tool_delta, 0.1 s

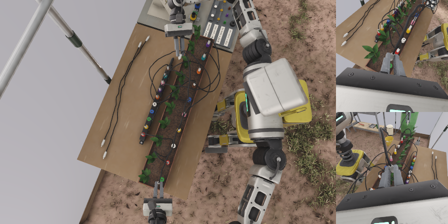R 53 792 428, 9 50 -86, -97 -17 -20, 10. L -40 878 -141, 0 68 73, 100 2 -2, 11. Base. Camera 1135, 0 98 20, 100 0 0

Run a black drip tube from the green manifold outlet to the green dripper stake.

R500510529491516496490 L467501528500512497490 B500500500
